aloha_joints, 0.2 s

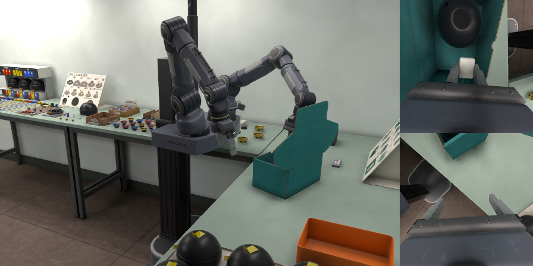R joints 21 8 -8 118 -7 43 -78, 352 -351 1001, 13 16 -98, 79 -61 0, 108. L joints -13 62 17 72 -27 64 -64, 510 -30 927, -16 -10 -98, -96 25 13, 32. Torso joints 575. Base. Camera 958 -1512 1475, -51 81 -30, 85 53 -1
[-0.232, 1.091, 0.293, 1.256, -0.472, 1.116, -1.110, 0.30, 0.363, 0.132, -0.145, 2.066, -0.115, 0.743, -1.360, 0.99, 0.575, 0.000, 0.000, 0.000]

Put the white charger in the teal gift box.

[-0.205, 1.156, 0.272, 1.264, -0.494, 1.035, -1.120, 0.28, 0.363, 0.132, -0.145, 2.066, -0.114, 0.743, -1.361, 0.99, 0.575, 0.000, 0.000, -0.001]
